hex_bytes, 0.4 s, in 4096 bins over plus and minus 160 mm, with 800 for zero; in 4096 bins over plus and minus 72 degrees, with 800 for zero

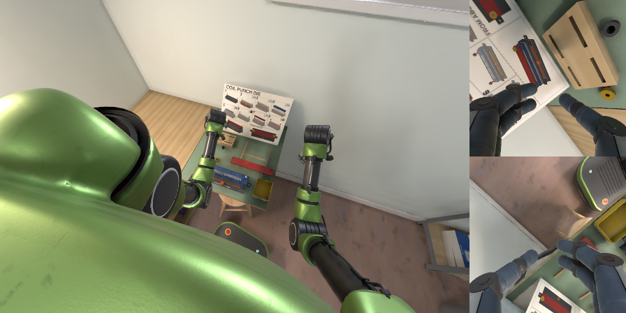R 351 665 374, 0 100 0, -86 0 -50, 24, tips 0 -21 145, 12 20 147, -12 20 147. L -79 739 625, 26 74 62, -78 54 -32, 28, tips 0 23 146, 12 -22 146, -12 -22 147. Base. Head 30 60. Camera 872, 0 87 50, 100 0 0

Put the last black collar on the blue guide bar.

800800800800800800CD6800800800800800800800800800A158F087E704A48B60C7A800800800800800800800800800800800800800800
